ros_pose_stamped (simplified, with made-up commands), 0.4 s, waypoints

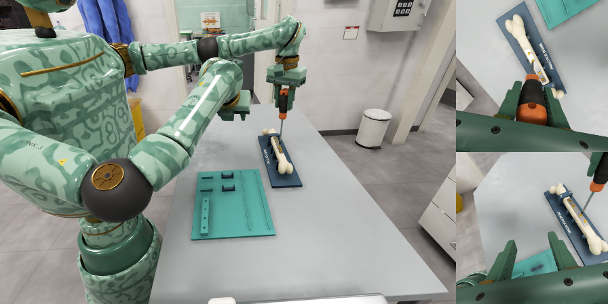R 477 118 1071, 1 71 -71, 100 -1 1, 50. L 630 228 1067, 4 3 -100, -86 51 -2, 33. Base. Camera 572 -495 1345, -15 82 -54, 99 16 -3
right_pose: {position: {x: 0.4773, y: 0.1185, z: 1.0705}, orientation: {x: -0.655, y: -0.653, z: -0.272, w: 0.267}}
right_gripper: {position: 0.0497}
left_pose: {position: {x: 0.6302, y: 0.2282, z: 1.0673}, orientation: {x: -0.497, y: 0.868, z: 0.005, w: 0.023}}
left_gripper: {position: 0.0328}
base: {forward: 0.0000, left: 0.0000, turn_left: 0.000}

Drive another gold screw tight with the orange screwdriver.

right_pose: {position: {x: 0.4772, y: 0.1186, z: 1.0704}, orientation: {x: -0.655, y: -0.653, z: -0.272, w: 0.267}}
left_pose: {position: {x: 0.6252, y: 0.2279, z: 1.0678}, orientation: {x: -0.841, y: 0.540, z: 0.005, w: 0.014}}
left_gripper: {position: 0.0001}
base: {forward: 0.0000, left: -0.0001, turn_left: 0.000}
